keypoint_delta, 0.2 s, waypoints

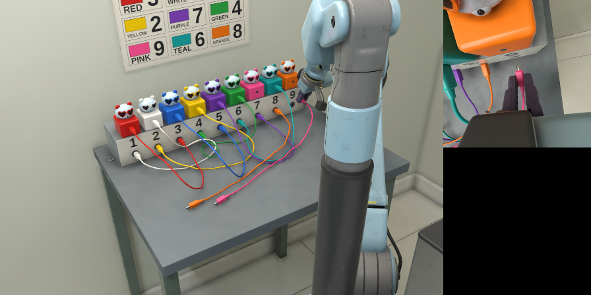R 212 597 1240, -23 87 44, 88 0 47, 11. Base. Camera 666, -3 52 85, 100 5 0

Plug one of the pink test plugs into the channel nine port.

R500504500510500505490500495 B500500500
